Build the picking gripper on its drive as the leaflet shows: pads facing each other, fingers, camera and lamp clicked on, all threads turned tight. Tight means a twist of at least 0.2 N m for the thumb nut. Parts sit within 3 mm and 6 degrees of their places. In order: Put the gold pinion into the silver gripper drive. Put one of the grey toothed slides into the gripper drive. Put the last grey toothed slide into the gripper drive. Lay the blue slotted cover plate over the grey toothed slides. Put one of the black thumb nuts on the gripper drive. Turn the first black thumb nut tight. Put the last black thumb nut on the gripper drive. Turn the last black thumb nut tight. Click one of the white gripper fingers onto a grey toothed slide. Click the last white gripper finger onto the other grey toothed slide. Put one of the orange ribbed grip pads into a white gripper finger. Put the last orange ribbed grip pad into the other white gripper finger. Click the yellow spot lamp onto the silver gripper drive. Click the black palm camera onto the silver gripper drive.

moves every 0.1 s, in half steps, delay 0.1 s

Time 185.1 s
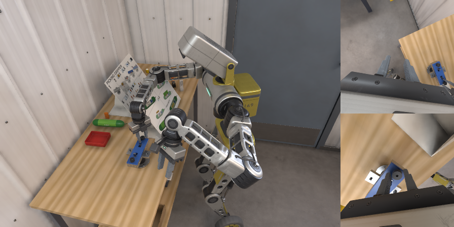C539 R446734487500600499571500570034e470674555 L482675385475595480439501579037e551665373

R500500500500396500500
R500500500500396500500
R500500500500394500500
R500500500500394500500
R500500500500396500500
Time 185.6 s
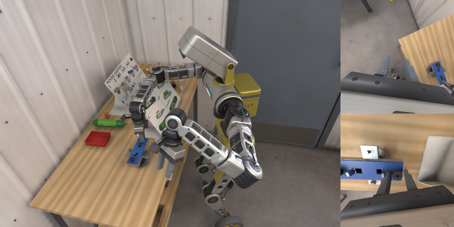C539 R446734487501600500479500598034e470674555 L482675385475595480439501579037e551665373

R500500500498396500500
R498500500498394500500
R500500502500394500500
R500500500500396500500
R500500500500396500500
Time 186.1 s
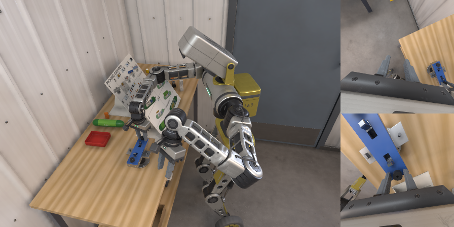C539 R446734487501600500410501544034e470674555 L482675385475595480439501579037e551665373

R500500500500394500500
R500500500500394500500
R500500500498396500500
R500500500498396500500
R500500500500394500500
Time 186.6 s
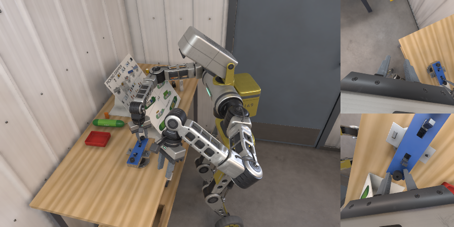C539 R446734487500600501421501439034e470674555 L482676385475595480439501579037e551665373

R500500500500394500500
R500500500500396500500
R498500500500396500500
R498500500500394500500
R500500500500394500500
